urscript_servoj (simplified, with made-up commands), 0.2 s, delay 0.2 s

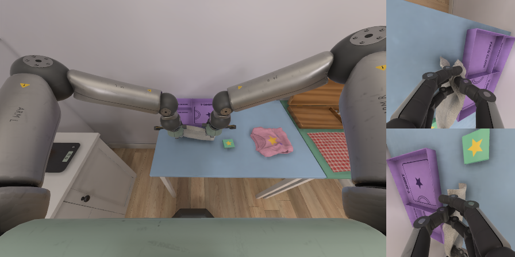R joints 109 20 -126 114 -56 -22 1, 554 -97 890, 45 0 -89, -89 1 -45, 0, tips 0 0 141, 23 -13 140, 0 11 151, -23 -13 140. L joints 99 22 -116 111 -64 -27 -4, 557 82 877, 46 0 -89, 89 0 46, 5, tips 0 15 143, 23 12 140, 0 -8 148, -23 5 143. Torso joints 723. Base. Head 0 52. Camera 131 0 1443, 62 0 -79, 0 -100 0
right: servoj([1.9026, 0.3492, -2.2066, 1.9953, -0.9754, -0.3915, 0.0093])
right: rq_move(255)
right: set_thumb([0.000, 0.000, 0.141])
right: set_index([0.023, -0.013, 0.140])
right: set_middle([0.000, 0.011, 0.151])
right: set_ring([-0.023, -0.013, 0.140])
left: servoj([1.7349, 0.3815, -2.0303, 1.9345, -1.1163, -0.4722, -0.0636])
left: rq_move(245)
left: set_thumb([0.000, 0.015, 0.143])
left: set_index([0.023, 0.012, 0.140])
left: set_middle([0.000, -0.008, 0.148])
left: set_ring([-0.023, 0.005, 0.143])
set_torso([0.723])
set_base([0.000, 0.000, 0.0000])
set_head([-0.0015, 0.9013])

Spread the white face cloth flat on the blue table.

right: servoj([1.8837, 0.3362, -2.2218, 2.0673, -0.9930, -0.4976, 0.0868])
right: set_thumb([0.000, 0.014, 0.131])
right: set_middle([0.000, -0.015, 0.139])
left: servoj([1.7318, 0.3669, -2.0684, 2.0077, -1.1187, -0.5650, 0.0205])
left: rq_move(255)
left: set_thumb([0.000, -0.005, 0.133])
left: set_middle([0.000, 0.011, 0.139])
left: set_ring([-0.023, 0.013, 0.139])
set_torso([0.722])
